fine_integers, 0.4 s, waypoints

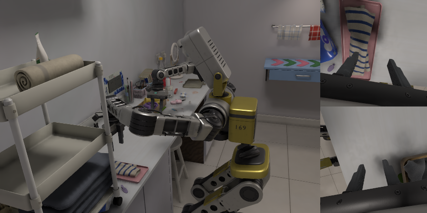R 426 -149 868, 1 24 -97, 100 -4 0, 40. L 461 264 866, 0 0 -100, -10 -99 0, 67. Base. Camera -159 1219 1492, 35 -86 -37, -93 -36 -6
42645,-14858,86826,-21412,-20535,-2610,4021,46080,26416,86649,31372,-1603,19,6655,0,0,0

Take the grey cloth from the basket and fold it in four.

45409,-15932,87098,-24599,-17669,-1788,4021,45148,25278,86935,30802,-6158,37,6355,-4,2,-2
